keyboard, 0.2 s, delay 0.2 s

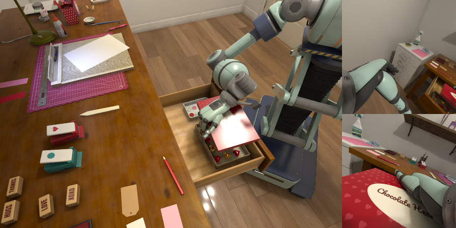R 108 604 383, -16 95 -28, -92 -24 -31, 0, tips 64 97 78, 23 49 61, 5 44 55, -12 43 52. L 559 427 268, -74 65 19, 16 -10 98, 96, tips 15 12 123, 21 -106 124, 4 -106 125, -13 -107 122. Camera 687, -3 78 62, 100 3 0

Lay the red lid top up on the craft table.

R> a12 r28 s3 j1
